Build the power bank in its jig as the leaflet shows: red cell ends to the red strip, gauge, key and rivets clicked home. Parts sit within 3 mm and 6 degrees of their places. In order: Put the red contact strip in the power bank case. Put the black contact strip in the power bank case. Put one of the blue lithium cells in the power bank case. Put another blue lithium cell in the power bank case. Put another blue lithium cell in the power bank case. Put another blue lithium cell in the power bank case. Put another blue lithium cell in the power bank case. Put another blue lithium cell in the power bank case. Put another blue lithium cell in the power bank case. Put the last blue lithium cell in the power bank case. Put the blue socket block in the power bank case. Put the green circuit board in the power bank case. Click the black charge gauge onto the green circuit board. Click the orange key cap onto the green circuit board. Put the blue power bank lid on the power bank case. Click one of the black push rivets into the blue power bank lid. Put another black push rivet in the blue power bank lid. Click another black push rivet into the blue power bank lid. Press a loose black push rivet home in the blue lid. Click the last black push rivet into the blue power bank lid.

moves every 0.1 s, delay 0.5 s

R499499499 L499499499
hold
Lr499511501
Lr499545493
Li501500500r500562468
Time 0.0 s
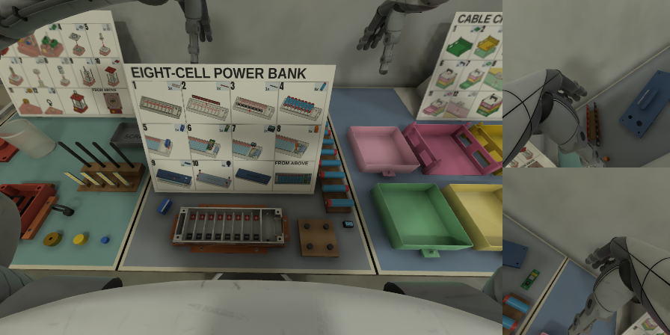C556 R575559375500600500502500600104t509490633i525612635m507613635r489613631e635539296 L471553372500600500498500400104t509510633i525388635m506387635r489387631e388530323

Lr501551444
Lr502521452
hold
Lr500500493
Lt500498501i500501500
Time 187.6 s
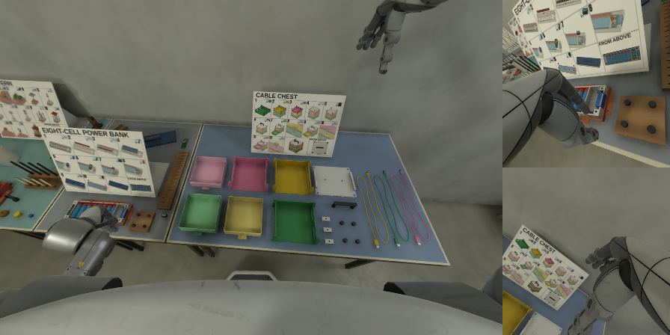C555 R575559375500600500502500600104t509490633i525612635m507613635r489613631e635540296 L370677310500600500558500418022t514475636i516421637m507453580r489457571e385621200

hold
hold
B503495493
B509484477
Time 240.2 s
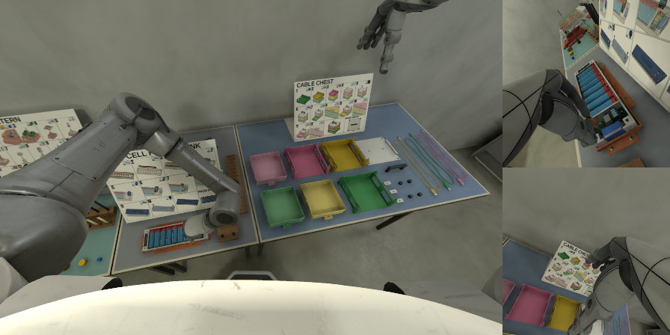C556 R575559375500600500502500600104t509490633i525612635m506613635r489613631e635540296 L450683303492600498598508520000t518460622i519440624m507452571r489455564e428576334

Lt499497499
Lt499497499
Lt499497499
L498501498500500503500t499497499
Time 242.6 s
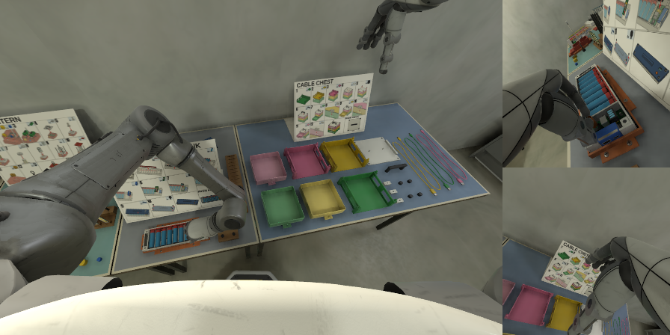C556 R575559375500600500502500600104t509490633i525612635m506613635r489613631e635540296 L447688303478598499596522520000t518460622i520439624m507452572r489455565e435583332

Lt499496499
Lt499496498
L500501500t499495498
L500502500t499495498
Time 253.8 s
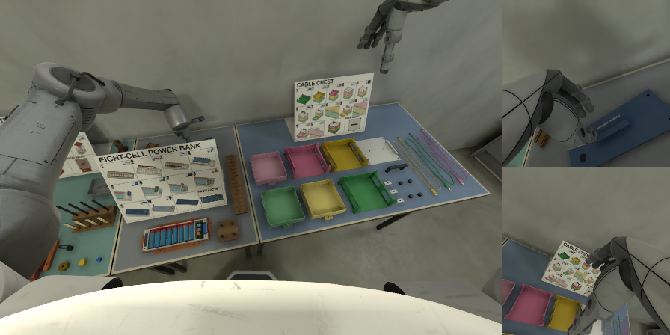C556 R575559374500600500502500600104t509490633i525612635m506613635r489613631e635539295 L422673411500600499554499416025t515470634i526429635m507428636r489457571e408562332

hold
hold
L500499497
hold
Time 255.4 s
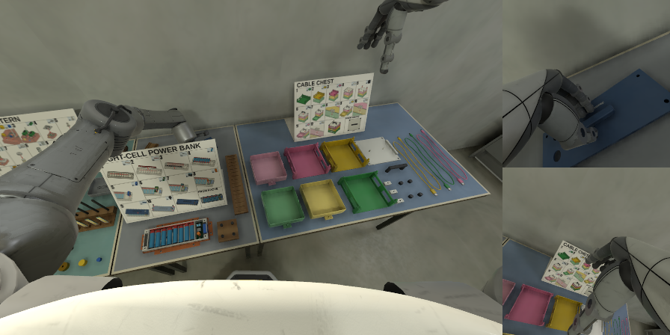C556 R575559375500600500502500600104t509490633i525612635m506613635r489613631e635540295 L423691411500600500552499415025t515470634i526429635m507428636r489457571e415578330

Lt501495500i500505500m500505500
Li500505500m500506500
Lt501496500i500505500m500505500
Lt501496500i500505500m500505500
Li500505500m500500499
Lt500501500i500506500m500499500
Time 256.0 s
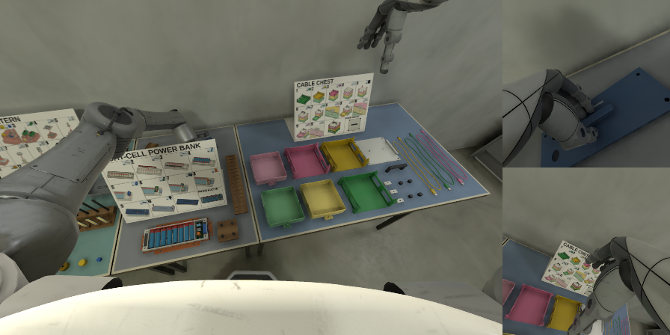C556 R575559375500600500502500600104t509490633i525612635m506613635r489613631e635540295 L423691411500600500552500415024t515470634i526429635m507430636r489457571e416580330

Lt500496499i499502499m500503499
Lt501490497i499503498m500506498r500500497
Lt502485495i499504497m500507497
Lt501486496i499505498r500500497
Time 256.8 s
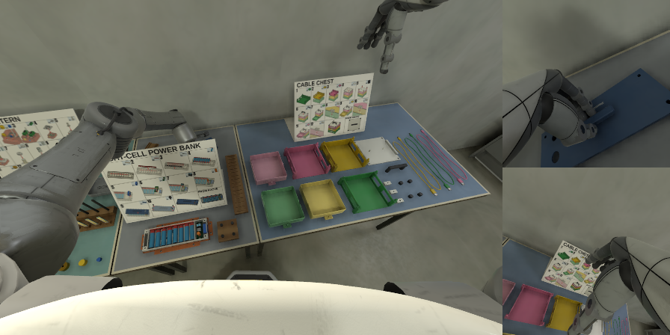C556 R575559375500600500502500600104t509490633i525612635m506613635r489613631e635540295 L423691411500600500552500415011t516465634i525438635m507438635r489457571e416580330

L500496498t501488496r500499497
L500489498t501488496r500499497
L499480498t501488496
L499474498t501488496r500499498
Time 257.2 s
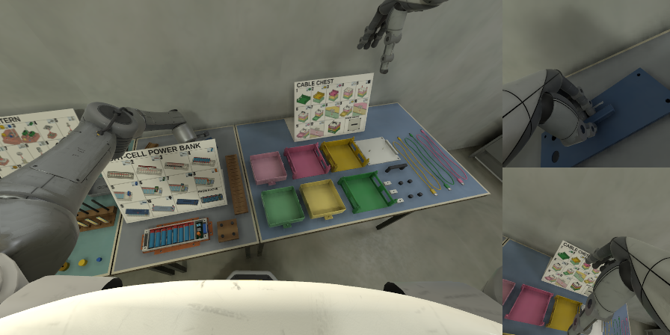C556 R575559375500600500502500600104t509490633i525612635m506613635r489613631e635540295 L423691411500600500552500415009t516463634i526438635m507438635r489456566e416580330

L500463498t501488496
L500451498t501488496r500498499e487459505
L500441499t501488496
L500436499t501488496
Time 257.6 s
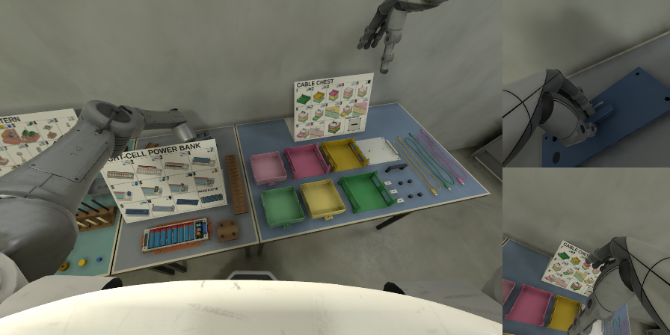C556 R575559375500600500502500600104t509490633i525612635m506613635r489613631e635540295 L423690411500600500552500415010t516463634i526438635m507438635r489455562e415578330

L499435497t500488496
L500435495499498500500t500488496m500506497
L500436490499494500500t500488496
L500437482499489500500t500488496
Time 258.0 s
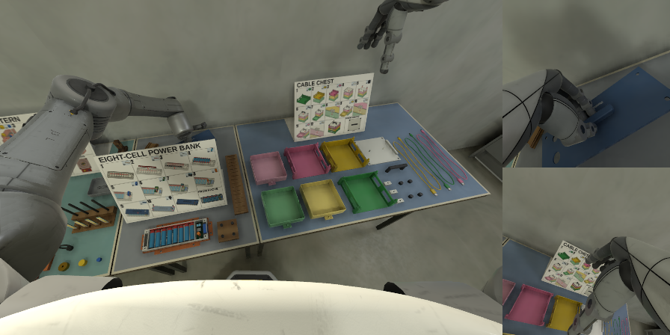C556 R575559374500600500502500600104t509490633i525612635m506613635r489613631e635539295 L423675411500600501552500415009t516463634i526438635m507438635r489454560e409563332

L501443471499481500500t500488496
L502452459498472500500t500488497e501463492
L502464449498465500500t500488497e505471495
L503475442498460500500t500488497e506481497
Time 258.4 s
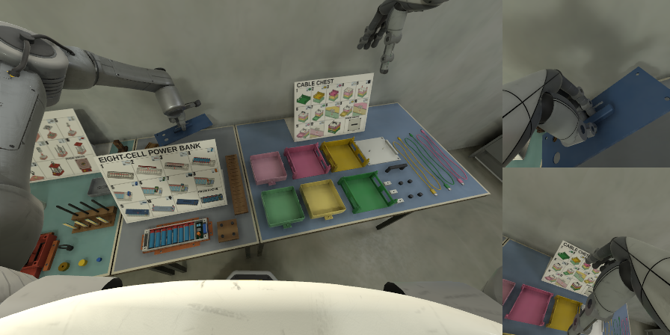C556 R575559374500600500502500600104t509490633i525612635m506613635r489613631e635540295 L423647411500600501553501415009t516463634i526438635m507438635r489453560e401541331

L503486437498457500500t500488496i499505498e505490499
L502494435498456500500t500488496e503498501
L501498435498455500500t500488496e499504501
L502500434498455500500t500488496e494507499
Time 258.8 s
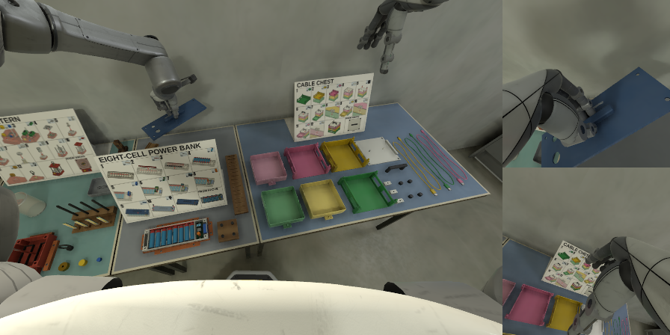C556 R575559375500600500502500600104t509490633i525612635m506613635r489613631e635540295 L423624399500600501574501433009t516464634i526438635m507438635r489453560e397522326

L502500434497455500500t500488496e488508496
L502500435497455500500t500488496e482508492
L502500435498455499500t500488497e478508488
L502501435498455499500t500488497
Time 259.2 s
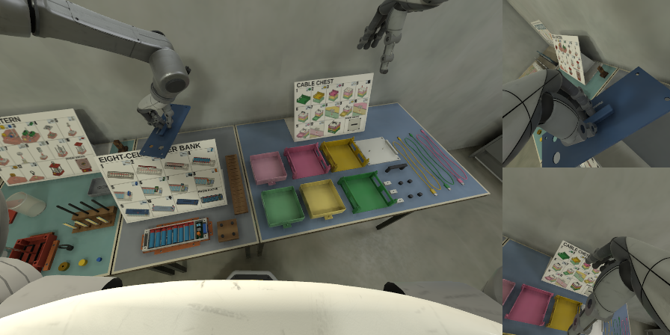C556 R575559375500600500502500600104t509490633i525612635m506613635r489613631e635540295 L424617373501600502599499488009t516463634i526438635m507438635r489453560e397515323

L501504435498456499500t500488496
L501509437498457499500t500488496i499505499
L502517442498460499500t500488496e469514476
L502526447498464499500t500488496e474517479
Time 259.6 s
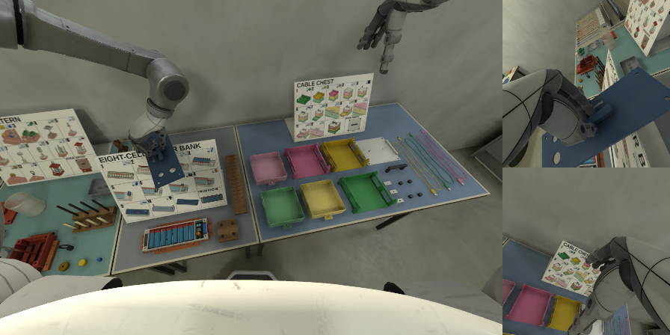C556 R575559375500600500502500600104t509490633i525612635m506613635r489613631e635540295 L425616345500600502585499553009t516463634i526438635m507438635r489453560e391516320

L502535457499470499500t500488496
L501543467499477499500t500488496
L501548476499484499500t500488496
L500550485500490499500t500488496
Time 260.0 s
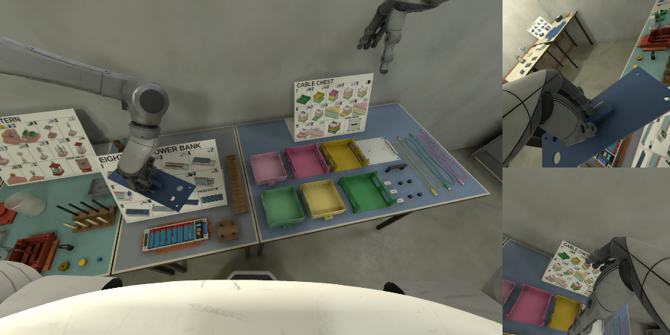C556 R575559375500600500502500600104t509490633i525612635m506613635r489613631e635540295 L426619318499600502536499593010t516463634i526437635m507438635r489453560e377520311

L500550491500494499500t500488496e506534512
L500549496t500488496
L500548498t500488497
L500547498t500488497
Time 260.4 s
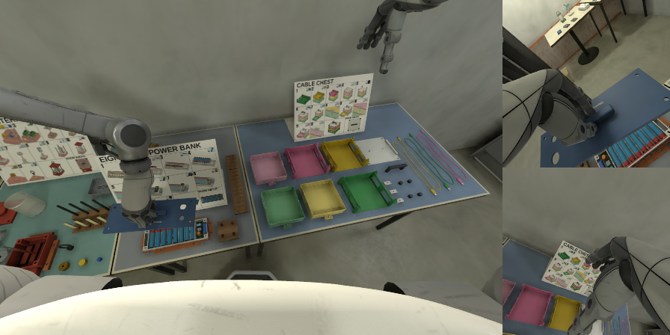C555 R575559375500600500502500600104t509490633i525612635m506613635r489613631e635540296 L427633300499600501492499600009t516463634i525437636m507438635r489453560e368529305

L500541498t500488496
L500531499t500488496
L500518499t500488496
L500507499t500488496
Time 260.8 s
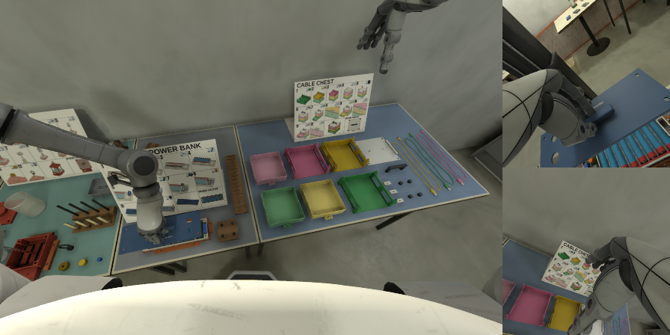C556 R575559375500600500502500600104t509490633i525612635m506613635r489613631e635540296 L427656296499600499481500598009t516463634i525437636m507438635r489453560e370544309

Lt500488496
Lt500488496
Lt500488496
Lt500488496
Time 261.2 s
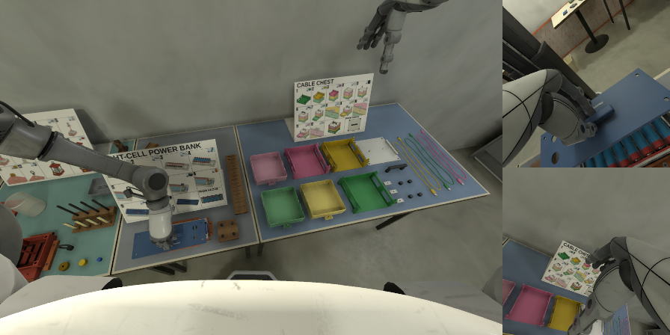C556 R575559375500600500502500600104t509490633i525612635m506613635r489613631e635540295 L427674296499600499482501598009t516463634i525437636m507438635r489453560e374558312

Lt500488496
L500499500t500488496
Lt500488497
Lt499488497
Lt499488496
Lt499488496
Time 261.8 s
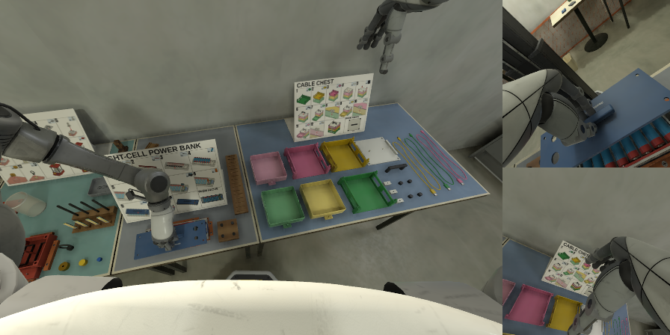C556 R575559375500600500502500600104t509490633i525612635m506613635r489613631e635540296 L427676296500600500482500598009t516463634i525437636m507438635r489453560e375559313

L499500500t499488496
L498503506498501498500t499488496
L496507512495501497500t499488496
L494510516493501497500t499488496
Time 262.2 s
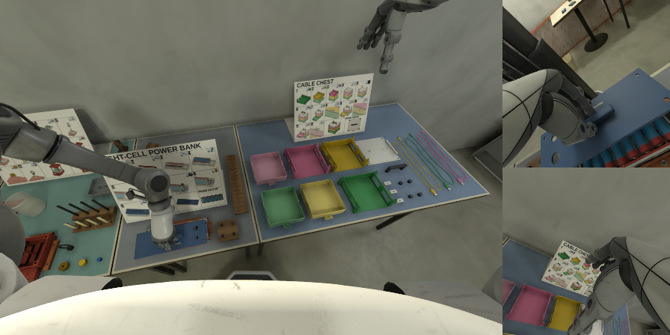C556 R575559375500600500502500600104t509490633i525612635m506613635r489613631e635540296 L427676296500600500482500598010t516463634i525437636m507438635r489453560e375559313

L494510517493501497500t499488496
L496511513495501498500t499488496
L498511507497501498500t499488496
L499510502t499488496
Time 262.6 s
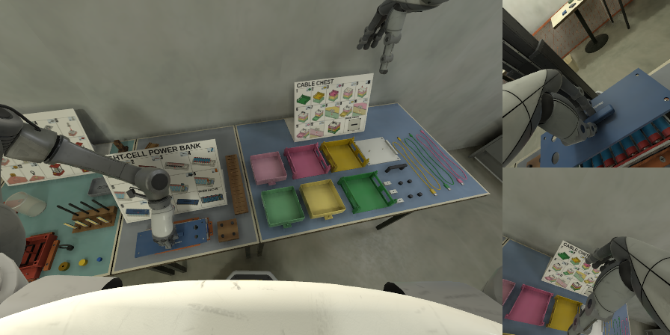C555 R575559375500600500502500600104t509490633i525612635m506613635r489613631e635540296 L426677298501600498482503598009t516463634i525437636m507438635r489453560e374560313

L501507499t499488496
L503504497t499488496
L503501496501500501500t499488497
L502500496503500501500t499488496
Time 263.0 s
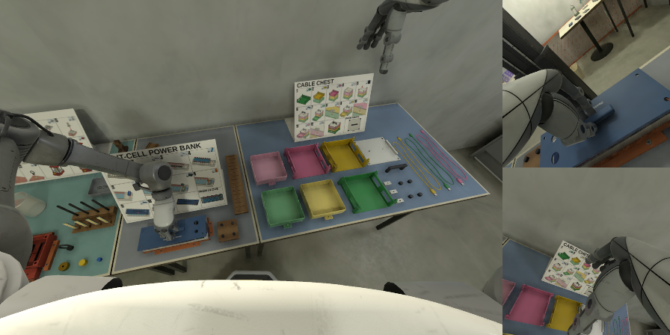C556 R575559375500600500502500600104t509490633i525612635m506613635r489613631e635540295 L424681304505599488484512598009t516463634i525437636m507438635r489453560e377567313

L502501497505500501500t499488496e502496503
L501501497506499502500t499488496
L501501497506499502500t499488496
L501501497505500502500t499488496
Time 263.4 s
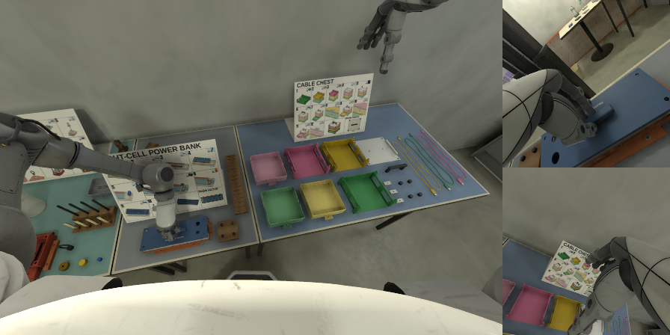C556 R575559375500600500502500600104t509490633i525612635m506613635r489613631e635540296 L425685304506599487484514598009t516463634i525437636m507438635r489453560e378570313

L501502498504500502500t499488496
L501503499502500502500t499488496
L501503500t499488496
L500501499500500501500t499488496
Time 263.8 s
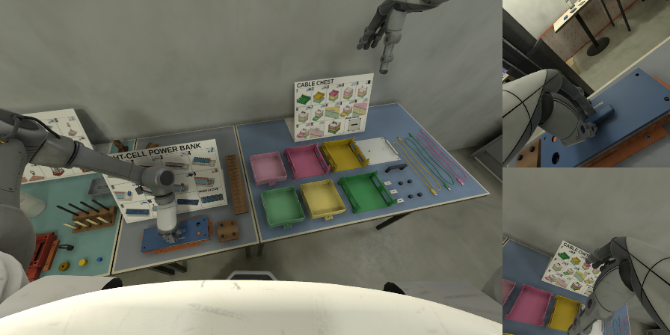C556 R575559375500600500502500600104t509490633i525612635m506613635r489613631e635540295 L426685303503600495483506598010t516463634i525437636m507438635r489453560e378568314

Lt499488497
Lt499488496
Lt499488496
Lt499491497i500504498m499505498
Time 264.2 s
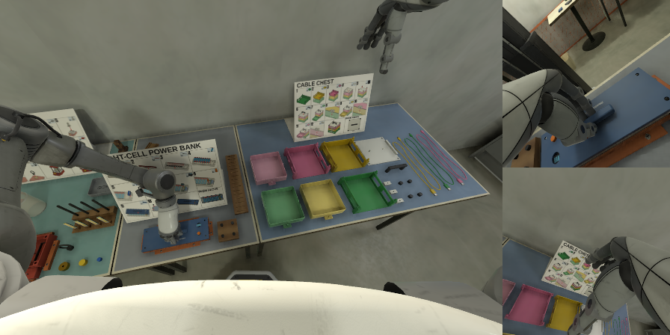C556 R575559375500600500502500600104t509490633i525612635m506613635r489613631e635540296 L426687303500600499483501599009t516463634i525437636m507438635r489453560e379568315

Lt500497499i500501499m500502499
Lt500501500i500499500m500499500
hold
Lt500501500i500499500m500499500
Lt500501500i500499500m500499500
Lt499503500i500496500m500497500
Lt499505500i499495500m500496500
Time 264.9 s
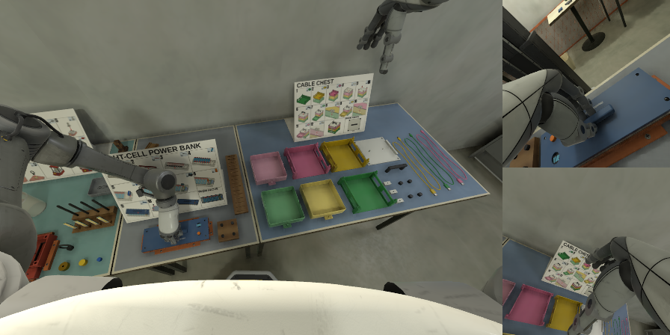C556 R575559375500600500502500600104t509490633i525612635m506613635r489613631e635540296 L426687303500600499483501599011t516464634i526437635m507437635r489453560e379568315

Lt499505500i499495500
Lt499505501
L500499499
L500494499i501500501
L500487500i501501500
L499484500t500498500i501500500m500499500r500502504
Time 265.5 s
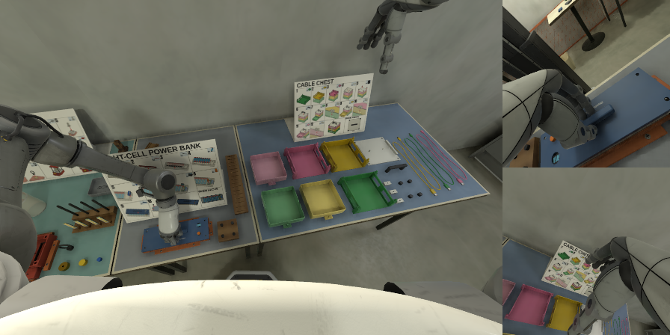C556 R575559375500600500502500600104t509490633i525612635m506613635r489613631e635540296 L426687303500600499483501599017t516467634i525433635m507434635r489453560e379568315

L500486499t501497500r500501505
L500492498m500499500r500501506
Lm500499500r500501506
L500499500
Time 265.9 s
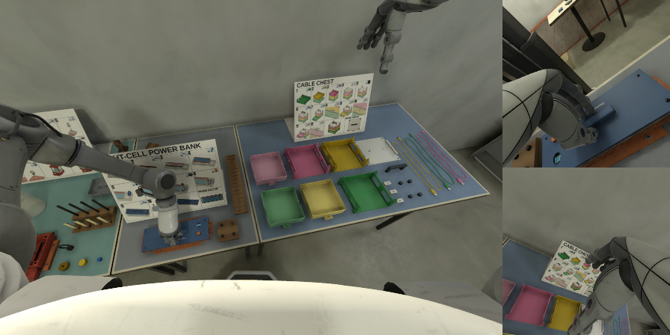C556 R575559375500600500502500600104t509490633i525612635m506613635r489613631e635540296 L426686303500600499483501599024t515471634i525430636m507432635r489453560e379567315

L500499500r500502504
Lr500501502
Lt499504501i499494502m499504498
Lt497517502i497480503m498516485
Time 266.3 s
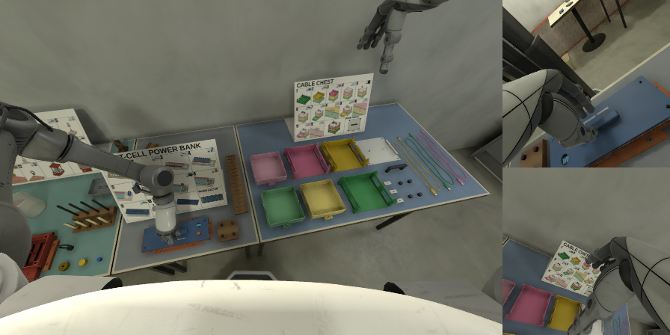C555 R575559375500600500502500600104t509490633i525612635m506613635r489613631e635540296 L426681303500600499483501599022t515469634i526430635m507431635r489455566e378563315

Lt495531501i494468501m499522466
Lt495534498i495467497m501514458
Lt497524496i494479495m501505465
Li496491497m501500482
Lm500500493
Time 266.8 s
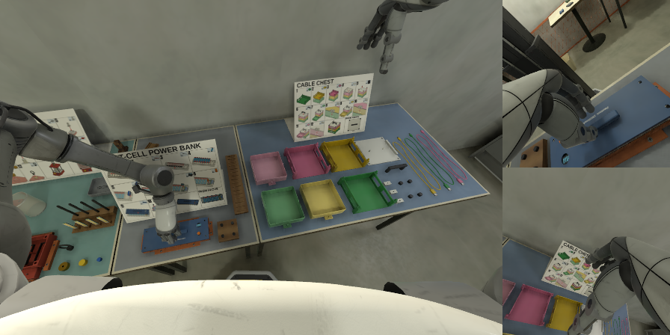C556 R575559375500600500502500600104t509490633i525612635m506613635r489613631e635540296 L426680303500600499483501599023t515469635i526428636m507432635r489457571e378563315

Lm500500498
L501499499500501500500t501496501i500502501
L507497499500506500500t501492501i499506501
L515494499500512500500t502490501i500509501
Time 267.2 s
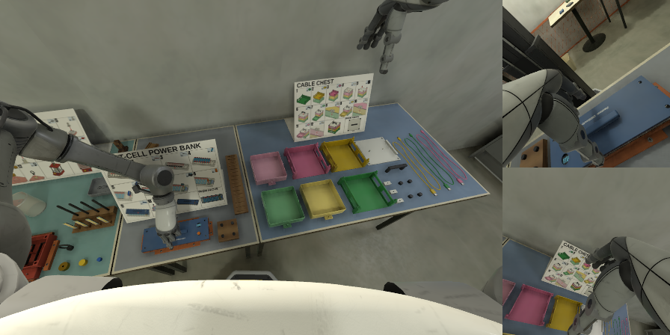C556 R575559375500600500502500600104t509490633i525612635m506613635r489613631e635540296 L426680303500600499483501599068t509506634i519391636m506453588r489457571e378563315

L527494499500521500500t502490500i500509500
L538495499500529500500t502490499i500509500
L546496499500536500500t502490496i500510497
L551498499500539500500t502490493i500510493e581505536
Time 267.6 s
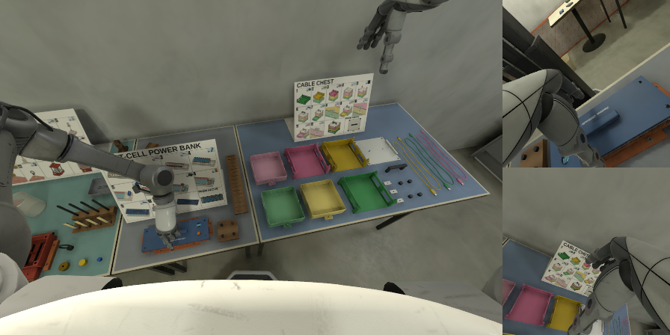C556 R575559375500600500502500600104t509490633i525612635m506613635r489613631e635540296 L426680303500600499483501599073t509510633i517389635m506453581r489457571e378563315

L552499498500540501500t503491490i500510490e586506529
L551499498501541500500t502491492i500509491e585507519
L550500498501540500500t502491496i501509495e581507510
L548502498500538500500t501492499i501509499e578505503
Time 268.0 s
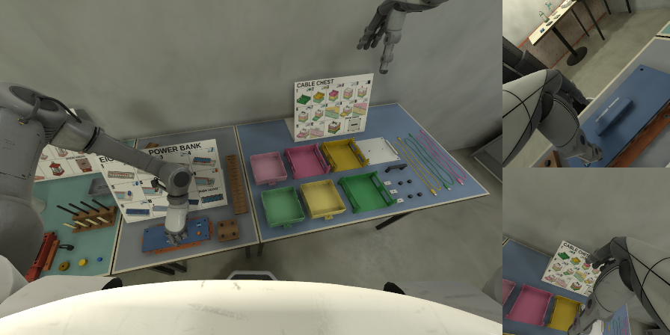C556 R575559375500600500502500600104t509490633i525612635m506613635r489613631e636540296 L437679303500600499514501599052t511495634i516402636m506453581r489457571e392563325

L544505498500535500500i501510500e563512496
L538507499500531500500i500505500e541522491
L526509499501522499500t500497500i500505500e520525491
L514510499501512499500t501497500i501504500e506521493
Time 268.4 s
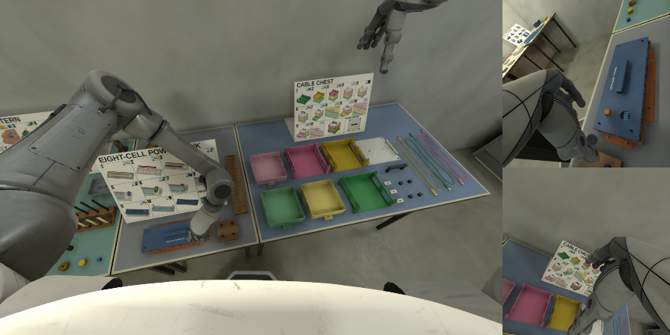C556 R575559375500600500502500600104t509490633i525612635m506613635r489613631e635540295 L458678303500600500568500574031t514482624i516417625m506453581r489457571e426565336

L506507498501505500500t501495500e502515495
L501502499t501495500
Lt500498499i500503499
L499499499500500499500t500496498i500505498m500500497r500500498
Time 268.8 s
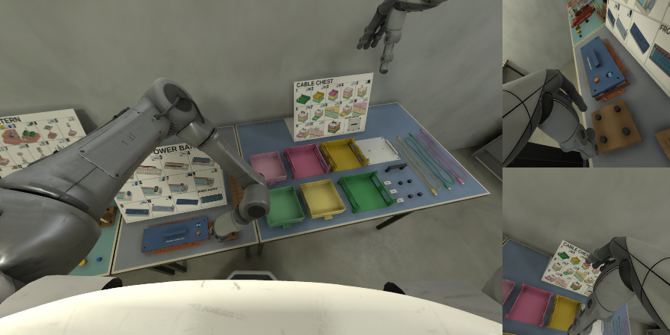C556 R575559375500600500502500600104t509490633i525612635m506613635r489613631e634540296 L477680303500600499596501529018t516474623i518428624m507453580r489457571e452571335

Lt500498500i499500500m500499500r500500501
L499501500m500500501r500500501
L497506500e495511497
L496512499e489519495
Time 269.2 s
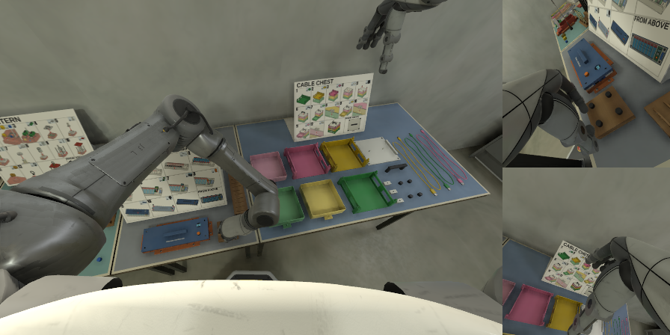C556 R575559375500600500502500600104t509490633i525612635m506613635r489613631e635540296 L482683302500600499598501517011t516469623i519431624m507453580r489457571e455577333

L496515499e492518494
L498514499501500500500e498513495
L500511499
L500509499
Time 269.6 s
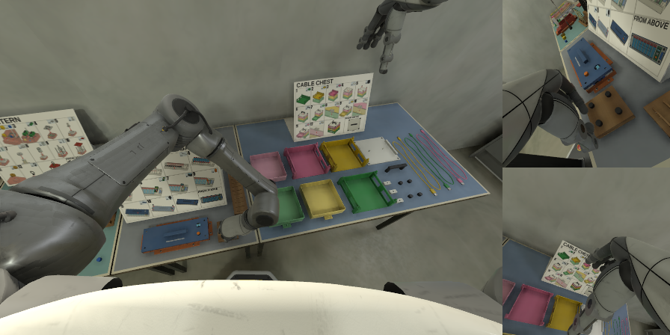C556 R575559375500600500502500600104t509490633i525612635m506613635r489613631e635540296 L482683302500600499599500517008t517467622i518432624m507453580r489457571e454577333

L499504499
L498501499
hold
hold
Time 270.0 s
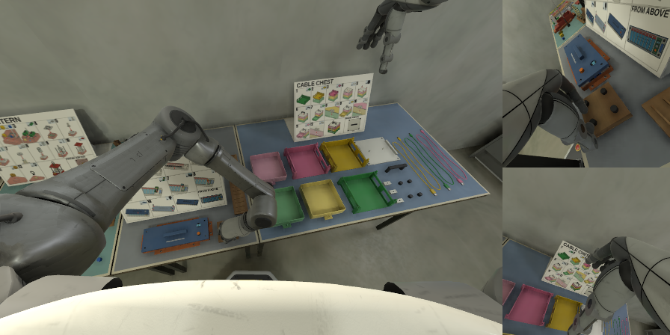C556 R575559375500600500502500600104t509490633i525612635m506613635r489613631e635540296 L481689303500600500599500517008t517467622i518432624m507453580r489456571e452584331

hold
hold
Lt501496500i501504500
Lt501495500i501505500
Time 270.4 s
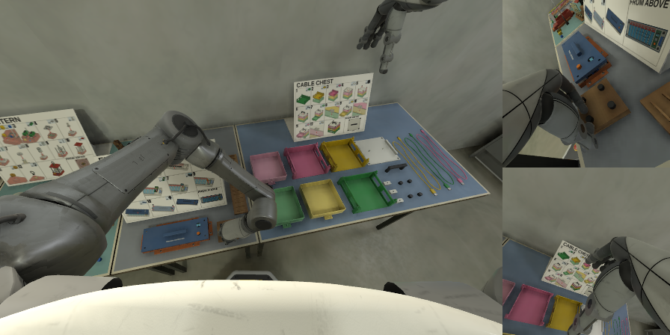C556 R575559375500600500502500600104t509490633i525612635m506613635r489613631e635540296 L481692303500600500598500517008t517467622i518432624m507453580r489456571e452586330

Lt501495500i501505500
Lt501495500i500505500
Lt501495500i500505500
Lt500499499i500501499
Lt500497498i500504497m500500499r500500499
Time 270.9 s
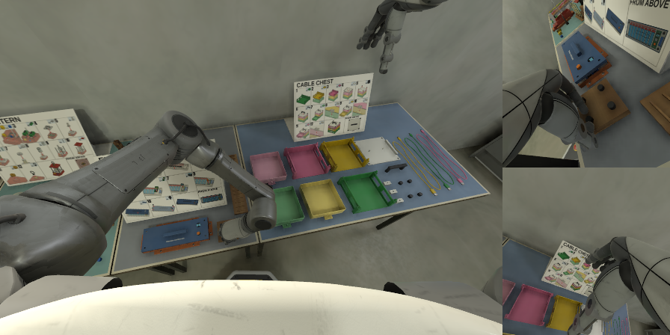C556 R575559375500600500502500600104t509490633i525612635m506613635r489613631e635540296 L481692303500600500598500517005t517465622i519434624m507453580r489456571e452586330

Lt500496498i501504497m500500496r500500497
Li501503499r500500497
Lm500500497r500500497
Lt500497499m500500497r500500497
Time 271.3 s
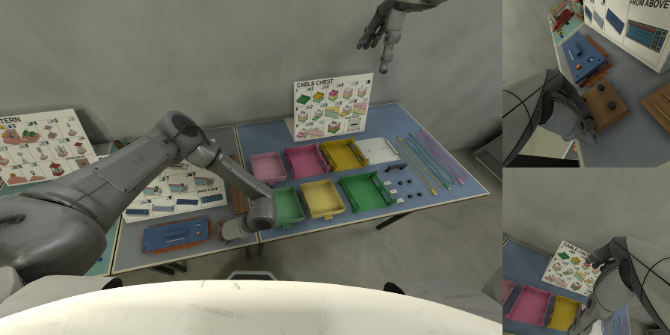C556 R575559375500600500502500600104t509490633i525612635m506613635r489613631e635540296 L481692303500600500598500517000t518460623i519438625m507453580r489456571e452586330

Lm500500497r500500497
Lm500500497r500499497
L499496499
L499490499
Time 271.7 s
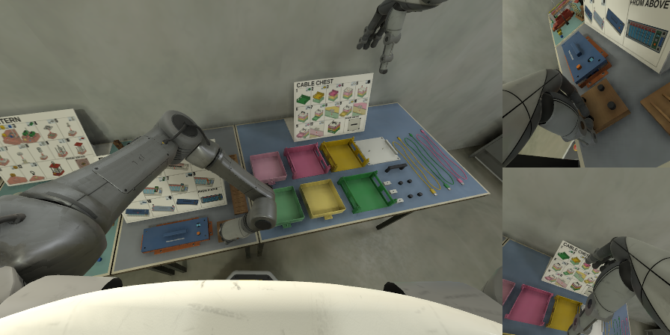C556 R575559375500600500502500600104t509490633i525612635m506613635r489613631e635540296 L481692303500600500598500517000t518460622i520439623m507453577r489456568e452586330

L500485499t500497499m500499499r500499499
L500483499i500502499
L495481501r500500501
L486478505m500500501
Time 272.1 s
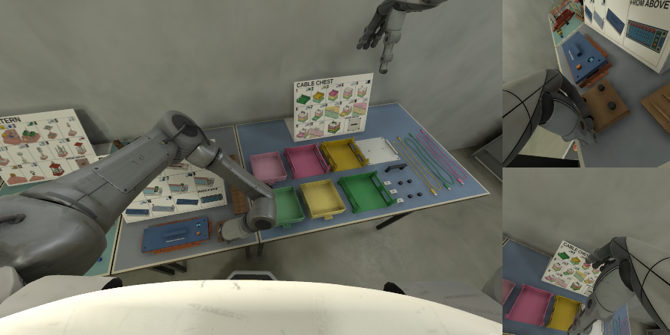C556 R575559375500600500502500600104t509490633i525612635m506613635r489613631e635540296 L481691303500600500598500517000t518460622i520439623m507453573r489456565e452586330

L472481511500500502500
L457488518499500503500
L449495522499500504500
L449501522499500504500
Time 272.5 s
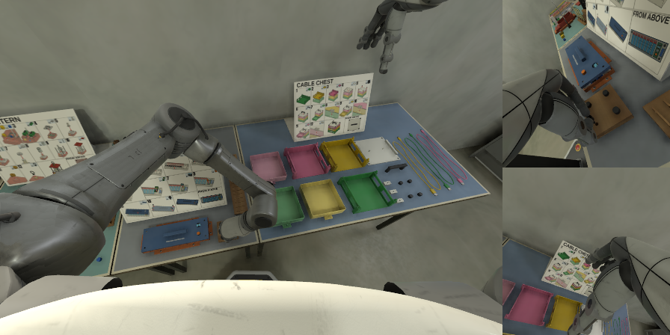C556 R575559375500600500502500600104t509490633i525612635m506613635r489613631e635540296 L481685303500600500599500517000t518460622i519439623m507452572r489455563e451582332

L458506517
L473510510500500502500
L486509505
L495504501
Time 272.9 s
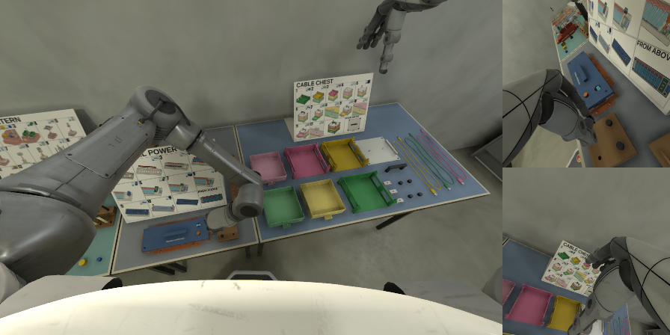C556 R575559375500600500502500600104t509490633i525612635m506613635r489613631e634540296 L467678309498600499598502517000t518459622i519439623m507452572r489455565e441573336

hold
L499500499
hold
hold
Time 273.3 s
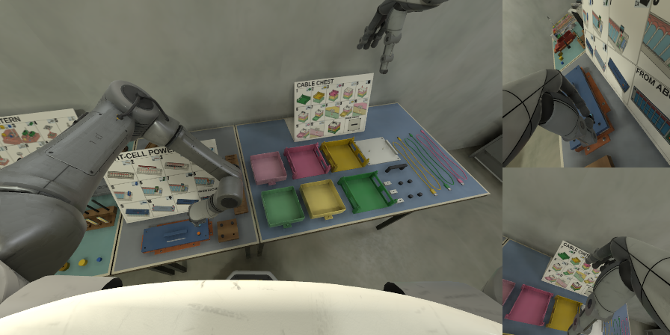C556 R575559375500600500502500600104t509490633i525612635m506613635r489613631e635540295 L453681316494600499598506517000t518459622i519439623m507452572r489455565e430570336

hold
L499500499
hold
hold
hold
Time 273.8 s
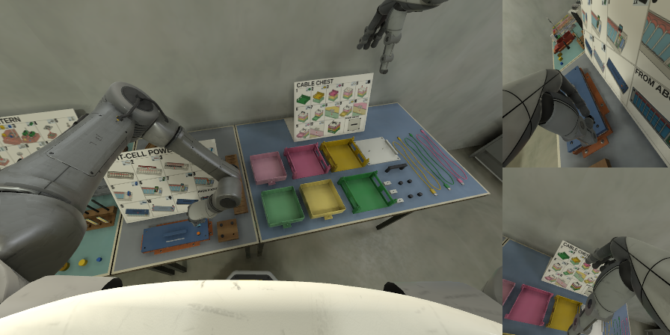C556 R575559375500600500502500600104t509490633i525612635m506613635r489613631e635540295 L451682316494600499598506517000t518459622i519439623m507452572r489455565e429571335

L500505498501500501500
L501509496
L500509497
L499506499501500500500
L499503499
hold
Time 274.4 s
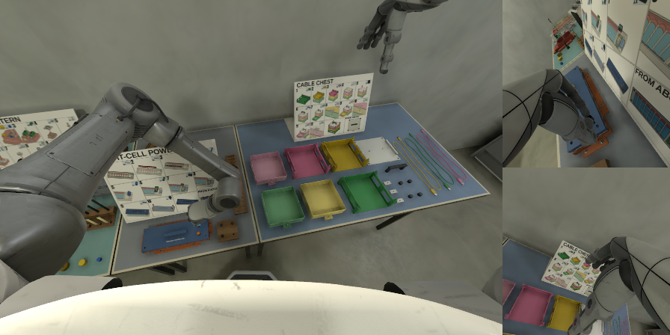C556 R575559375500600500502500600104t509490633i525612635m506613635r489613631e635540295 L451683316493600499598507517000t518459622i519439623m507452572r489455565e429571335

hold
L499503499t500497499i500503499m500500501
L499506499m500501500
L500508499t500496499i501504499m500500499r500500499
